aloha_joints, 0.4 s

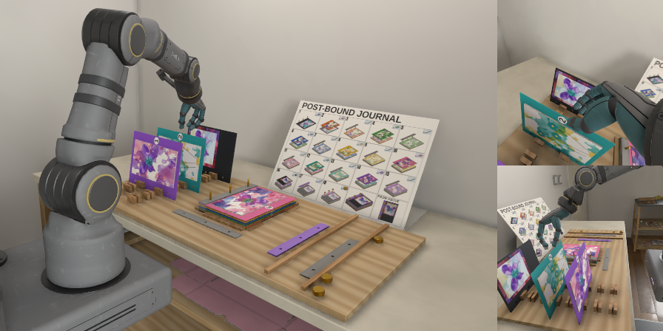R joints -9 14 16 95 5 30 30, 524 253 1025, -5 46 -89, 100 0 -6, 17, tips 13 24 104, 17 54 105, 3 54 105. Torso joints 489. Base. Camera -280 -631 1254, 75 60 -28, 64 -77 5
[-0.157, 0.241, 0.282, 1.656, 0.088, 0.531, 0.525, 0.21, 0.013, 0.024, 0.104, 0.017, 0.054, 0.105, 0.003, 0.054, 0.105, 0.489, 0.000, 0.000, 0.000]

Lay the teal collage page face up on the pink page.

[-0.148, 0.255, 0.288, 1.749, 0.105, 0.434, 0.500, 0.21, 0.013, 0.024, 0.104, 0.017, 0.054, 0.105, 0.003, 0.055, 0.105, 0.489, 0.000, 0.000, 0.000]
